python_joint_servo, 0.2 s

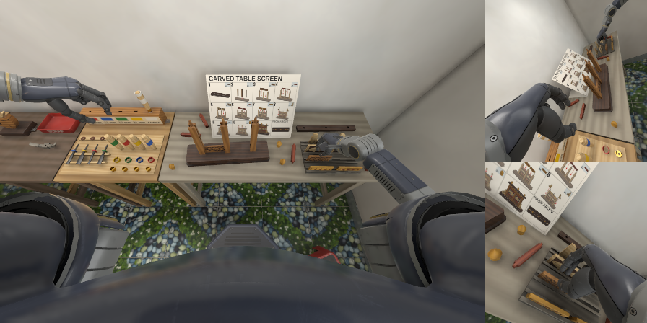R joints 86 59 -105 96 43 -46 24, 474 -349 98, 0 1 -100, 100 0 0, 15, tips 15 32 124, 23 61 126, 6 62 125, -10 40 66, -21 39 60. L joints 82 75 -58 74 111 -94 -61, 442 425 358, 12 -17 -98, -55 81 -21, 37, tips 15 -21 124, 23 -73 125, 6 -73 125, -10 -40 66, -21 -39 60. Torso joints 652. Base. Head 0 62. Camera 97 1 714, 47 0 -88, 0 -100 0
right.servo_j([1.500, 1.024, -1.824, 1.680, 0.748, -0.803, 0.419])
right.gripper.move(0.015)
right.move_thumb(0.015, 0.032, 0.124)
right.move_index(0.023, 0.061, 0.126)
right.move_middle(0.006, 0.062, 0.125)
right.move_ring(-0.010, 0.040, 0.066)
right.move_little(-0.021, 0.039, 0.060)
left.servo_j([1.430, 1.307, -1.017, 1.299, 1.940, -1.647, -1.062])
left.gripper.move(0.037)
left.move_thumb(0.015, -0.021, 0.124)
left.move_index(0.023, -0.073, 0.125)
left.move_middle(0.006, -0.073, 0.125)
left.move_ring(-0.010, -0.040, 0.066)
left.move_little(-0.021, -0.039, 0.060)
torso.move(0.652)
base.move(0.000, 0.000, 0.000)
head.move(0.000, 1.083)

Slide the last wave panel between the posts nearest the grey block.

right.servo_j([1.505, 0.996, -1.847, 1.649, 0.725, -0.770, 0.410])
